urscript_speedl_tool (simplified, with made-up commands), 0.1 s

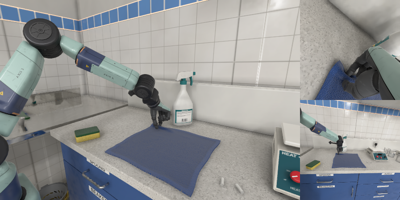R 36 296 708, 0 100 1, 61 -1 79, 2, tips 15 35 124, 15 60 126, 6 43 74, -10 40 66, -22 39 60. Camera 1202, 0 23 97, 100 1 0

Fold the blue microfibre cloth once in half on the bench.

speedl(in_tool([0.000, -0.012, -0.001, 0.00, 0.00, 0.00]), a=5)
rq_move(255)
set_thumb([0.000, 0.018, 0.002])
set_index([0.005, -0.013, 0.001])
set_middle([0.000, 0.000, 0.000])
set_ring([0.000, 0.000, 0.000])
set_little([0.000, 0.000, 0.000])
